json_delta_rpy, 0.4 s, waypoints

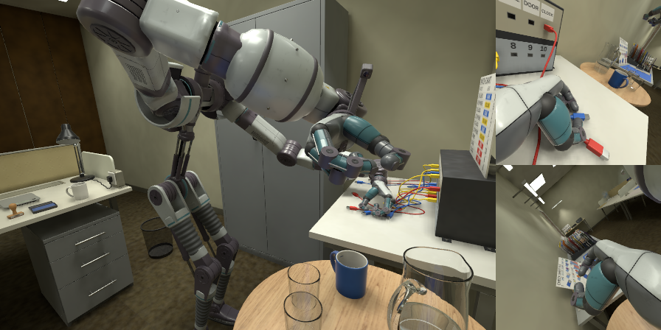R 735 -596 1158, 66 -67 -34, -71 -70 0, 7, tips 24 39 133, 26 78 135, 9 54 93. L 756 94 784, -52 -56 -64, -73 68 0, 7, tips 24 -38 133, 26 -78 136, 8 -54 93. Base. Camera 703 -926 1251, -41 88 -24, 91 40 -7

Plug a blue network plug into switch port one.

{"right": {"position": {"x": 1.0, "y": -0.7, "z": -1.2}, "rotation": {"roll": 0.0, "pitch": 0.1, "yaw": 0.0}, "thumb": {"thumb_x": 0.1, "thumb_y": 0.1, "thumb_z": 0.0}, "index": {"index_x": -0.1, "index_y": -0.1, "index_z": 0.0}, "middle": {"middle_x": 0.0, "middle_y": 0.1, "middle_z": -0.6}}, "left": {"position": {"x": 0.3, "y": -0.7, "z": -1.6}, "rotation": {"roll": 0.4, "pitch": 0.0, "yaw": 0.1}, "grip": 0.00, "thumb": {"thumb_x": 0.2, "thumb_y": -3.9, "thumb_z": 0.1}, "index": {"index_x": 1.4, "index_y": 7.9, "index_z": -0.8}, "middle": {"middle_x": 0.0, "middle_y": -0.1, "middle_z": 0.3}}, "base": {"forward": 0.1, "left": 0.0, "turn_left": 0.0}}
